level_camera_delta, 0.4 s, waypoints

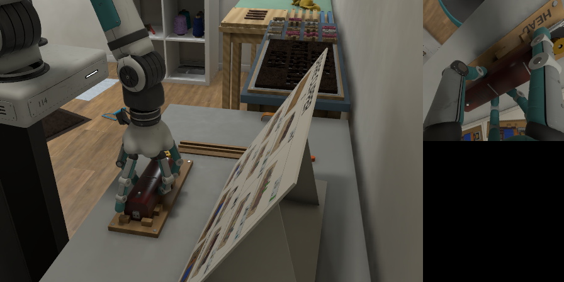R -129 516 724, 0 100 -1, 97 0 -23, 50, tips 0 -33 145, 100 -33 140, 17 28 145, -17 28 145, -93 -31 143. Base. Camera 1364, 0 50 87, 100 0 0

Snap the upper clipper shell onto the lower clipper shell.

R499516501501500500485t500528486i500500501m488478490r512478490l504502502 B500500500
